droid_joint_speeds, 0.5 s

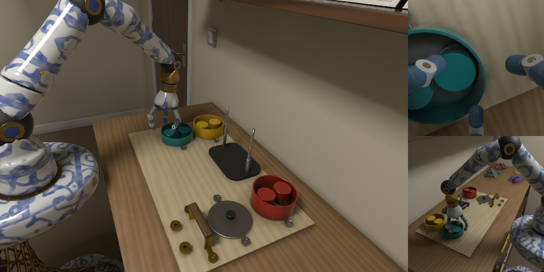R joints -23 39 -2 92 5 56 -107, 497 184 80, -14 -1 -99, -57 82 7, 68, tips 0 -42 147, 36 21 147, -37 21 147. Torso joints 581. Base. Camera 242 -639 589, 39 74 -54, 90 -44 5

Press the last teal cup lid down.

[-0.06, 0.07, -0.01, -0.04, 0.10, 0.00, -0.01, 0.52, 0.000, 0.000, 0.000, 0.000, 0.000, 0.000, 0.000, 0.000, 0.000, -0.001, 0.000, 0.000, 0.000]
